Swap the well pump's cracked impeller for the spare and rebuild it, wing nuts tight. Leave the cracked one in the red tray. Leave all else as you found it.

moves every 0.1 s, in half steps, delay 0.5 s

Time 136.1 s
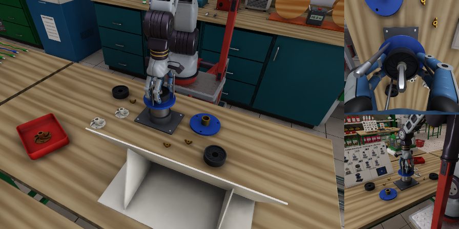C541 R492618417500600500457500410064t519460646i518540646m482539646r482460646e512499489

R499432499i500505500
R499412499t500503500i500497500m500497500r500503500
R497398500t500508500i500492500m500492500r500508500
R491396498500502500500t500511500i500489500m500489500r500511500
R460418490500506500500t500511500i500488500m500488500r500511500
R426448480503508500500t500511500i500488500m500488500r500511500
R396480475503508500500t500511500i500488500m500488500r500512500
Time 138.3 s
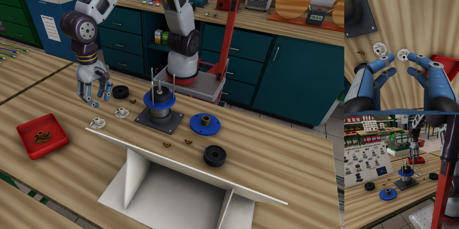C541 R436620403501600500440501420027t519478646i518522647m482521647r482479647e486509467

hold
R500500500
R500502500
R500514500
R500526500t500501500i500498500m500498500r500502500
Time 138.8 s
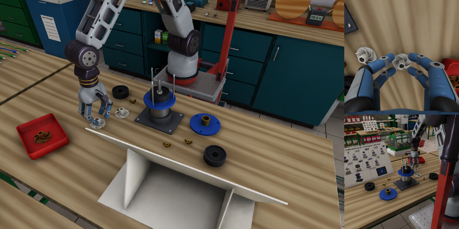C541 R434638403500600500435500424029t519478646i518522647m482522647r482478647e479515459

R500530500t500505500i500495500m500495500r500505500
R500524500i500495500m500495500r500505500
R500516500t500505500i500495500m500495500r500506500
R500508500t500505500i500495500m500495500r500506500
Rt500505500i500495500m500495500r500506500
R500502500t500505500i500495500m500499500r500501500
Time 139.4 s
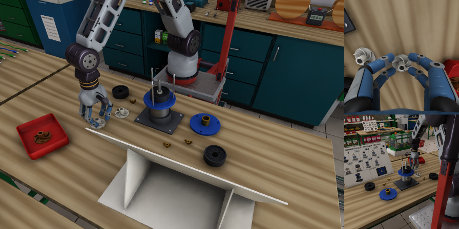C541 R434641403500600500435500424028t519478646i518522647m482522647r482478647e478516458

Rt500505500i500495500
Rt500505500i500495500
Rt500505500i500495500
Rt500505500i500494499
Rt500501500i500498499m500496499r500504499
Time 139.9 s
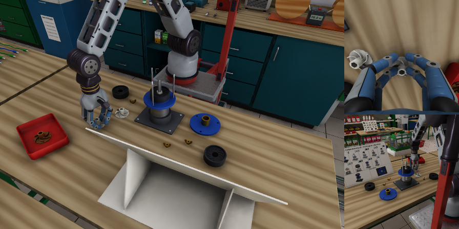C541 R434644403500600500435500424012t519486646i518515647m482516647r482485647e477518457

Rt500505497i500491496m500488496r500512496
Ri500490495m500487495r500513495
Ri500491496m500489496r500511496
R500498500t500501499i500497499m500495498r500506498
R500490500
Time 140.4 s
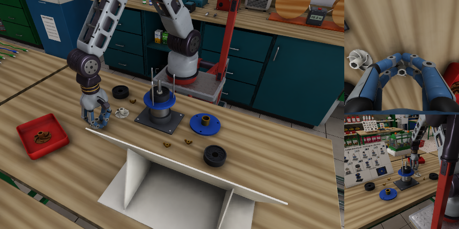C541 R434645403500600500435500424000t519493647i518508647m482516647r482484647e477518457

R500480500500498500500t500501499i500498499
R500468500500492500500i500497498m500494498
R500456500500484500500
R504432501500478500500i500497499
R509408502500474500500
R517386502500474500500
R527378506500474500500
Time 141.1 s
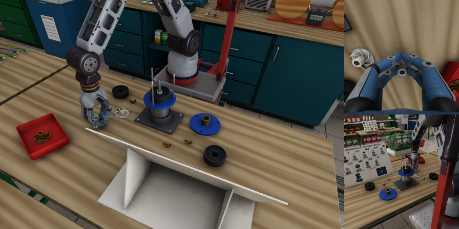C541 R434642403500600500436500423000t519493646i518506646m482516647r482486647e478517457

R543376510500474500500
R559382513500474500500
R574394517500474500500
R590406520501474499500
R606426524501474499500
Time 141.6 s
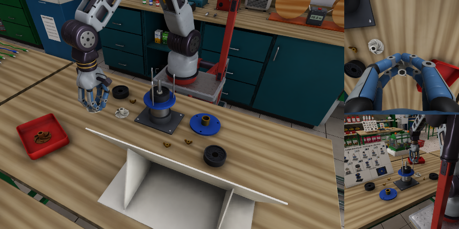C541 R436623403500600500451500413000t519493646i518506646m482516647r482486647e485510466

R617444526501474499500
R626468529501474499500
R629486529501474499500
R626502529501474499500
R614516526501474499500
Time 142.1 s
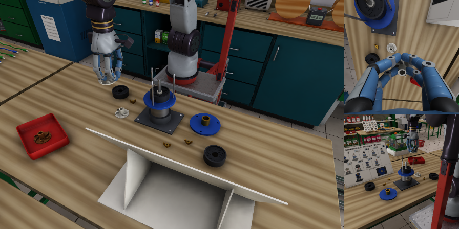C541 R455592408500600499475499403000t519493646i518506646m482516647r482486647e501501482

R584530518501480499500
R550538511500486497500
R521540503500492497500
R507534501
R501520499
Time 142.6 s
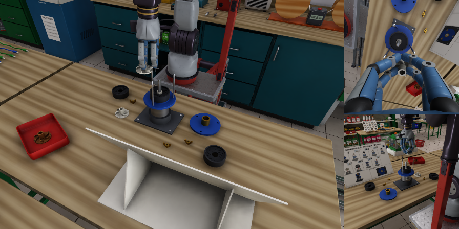C541 R484586414499600500496500400000t519493646i518506646m482516647r482486647e515498500

R500506500
hold
hold
R500504500500502500500
R500508500
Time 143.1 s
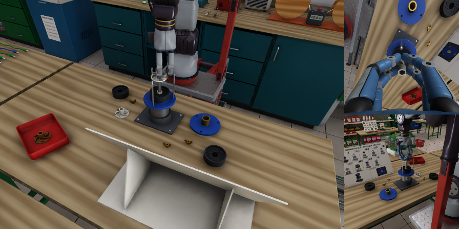C541 R496595417500600500508500400000t519493646i518506646m482516647r482486647e516497503

R500516500
R501520501
R501530501
R500538500
R500542500
R500540500
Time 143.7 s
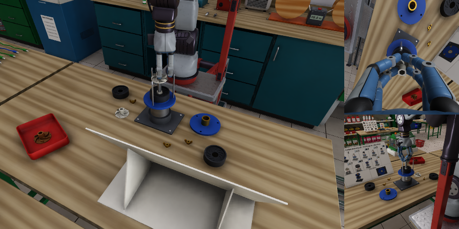C541 R496596417500600500507500400000t519493646i518506646m482516647r482486647e516497502

R500532500
R500526500
R500514500t500498500i500502499m500497498r500502498
R500508500t500490500i500510500m500503499r500496499
Rt500486501i500515501m500507500r500493500
